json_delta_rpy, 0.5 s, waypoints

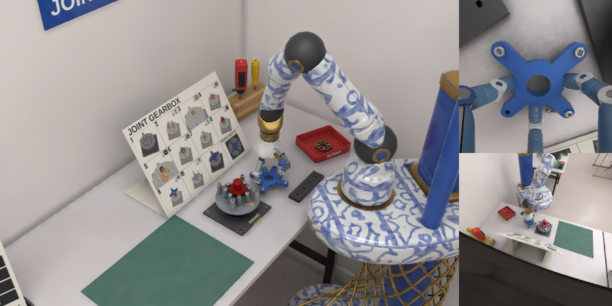R 284 -226 32, 0 0 -100, 95 -32 0, 50, tips 0 -37 146, 38 22 146, -16 9 145. Base. Camera 662 1025 1148, -16 -77 -62, -98 20 0

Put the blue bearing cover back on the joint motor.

{"arm": {"position": {"x": 26.2, "y": 18.8, "z": 89.0}, "rotation": {"roll": 0.7, "pitch": 0.2, "yaw": 2.7}, "grip": 0.25, "thumb": {"thumb_x": 0.0, "thumb_y": 11.4, "thumb_z": -3.5}, "index": {"index_x": -17.0, "index_y": -12.0, "index_z": -4.0}, "middle": {"middle_x": 13.6, "middle_y": -5.4, "middle_z": -6.6}}, "base": {"forward": 0.0, "left": 0.1, "turn_left": 0.0}}
